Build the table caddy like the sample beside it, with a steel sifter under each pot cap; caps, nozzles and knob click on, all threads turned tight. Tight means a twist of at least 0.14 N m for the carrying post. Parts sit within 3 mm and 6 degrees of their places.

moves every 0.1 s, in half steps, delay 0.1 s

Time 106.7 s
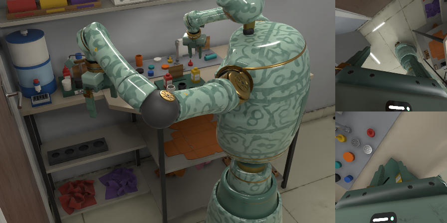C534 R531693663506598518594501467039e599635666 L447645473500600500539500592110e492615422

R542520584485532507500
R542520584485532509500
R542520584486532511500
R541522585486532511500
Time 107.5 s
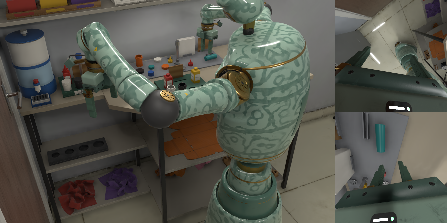C534 R548702700495600495569500428039e612637664 L447645473500600500539500592110e492615422

R553516564492530514500
R551518544495524510500
R537518526495516508500
R519512512498508504500
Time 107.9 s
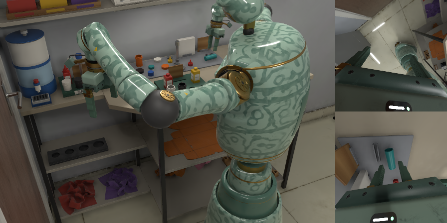C534 R558705714484598490552500415039e612638664 L447645473500600500539500592110e492615422

R507504503
hold
hold
hold
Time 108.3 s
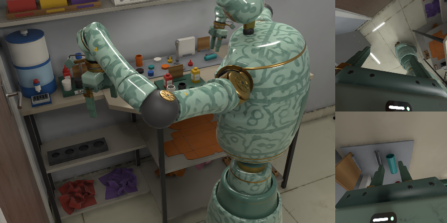C534 R561707716482598490549500413039e613639664 L447645473500600500539500592110e492615422

hold
R499500498
hold
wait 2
R499500498497500507500
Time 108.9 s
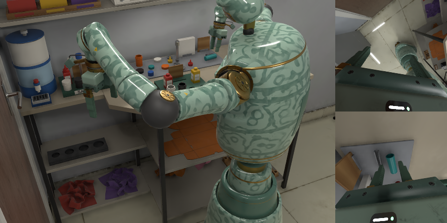C534 R560707715482598490549500413039e613639664 L447645473500600500539500592110e492615422

R495502496493500511500
R495506496488502519500
R492508495485502526500
R492510495486502530500
